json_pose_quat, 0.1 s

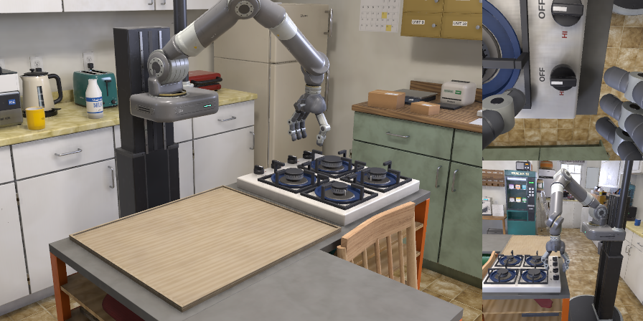R 402 404 128, -5 1 -100, -100 2 5, 78, tips 0 -51 176, 30 50 178, 0 50 178, -30 50 178. Base. Camera 1625 -1164 645, -68 67 -30, 70 71 0
{"arm": {"position": [0.402, 0.404, 0.128], "rotation": [0.015, 0.700, -0.714, -0.022], "gripper": 0.078, "thumb": [0.000, -0.051, 0.176], "index": [0.030, 0.050, 0.178], "middle": [0.000, 0.050, 0.178], "ring": [-0.030, 0.050, 0.178]}, "base": [0.000, 0.000, 0.000]}

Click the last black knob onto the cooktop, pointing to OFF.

{"arm": {"position": [0.387, 0.405, 0.177], "rotation": [0.014, 0.700, -0.714, -0.018], "gripper": 0.080, "thumb": [0.000, -0.053, 0.176], "index": [0.030, 0.051, 0.178], "middle": [0.000, 0.051, 0.178], "ring": [-0.030, 0.051, 0.178]}}
